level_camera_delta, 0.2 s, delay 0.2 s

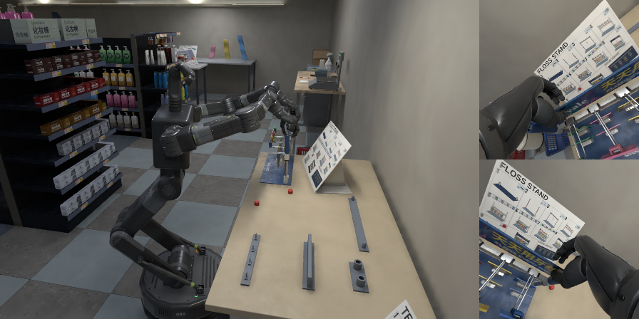R 266 558 1614, 8 100 -2, 98 -9 -20, 21, tips 15 28 124, 24 64 125, 6 65 125, -10 40 62, -22 40 55. L 311 557 1847, 9 100 -1, -98 9 20, 21, tips 15 -28 125, 23 -64 125, 6 -64 126, -10 -41 63, -21 -39 56. Base. Camera 827, 0 40 92, 100 -1 0

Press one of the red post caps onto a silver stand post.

R498471500501499499504t500497500i500505500m500505500r500500503l500500502 L498479500500500500499t500499500m500500500r500501503l500501503 B500500500
